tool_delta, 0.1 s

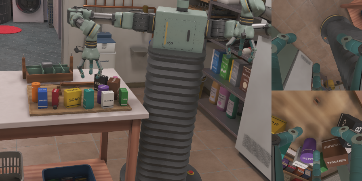R -184 638 1780, 1 100 0, 84 -1 55, 67, tips 0 -41 147, 36 21 147, -36 20 147. L 519 434 1623, 0 100 0, -98 0 -22, 92, tips 0 53 146, 47 -27 147, -46 -27 147. Base. Camera 1648, 3 37 93, 100 -8 0

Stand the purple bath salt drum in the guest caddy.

R435517498501500496501t500500500i500500500m500500500 L500500500500500500499t500499500i500500500m500500500
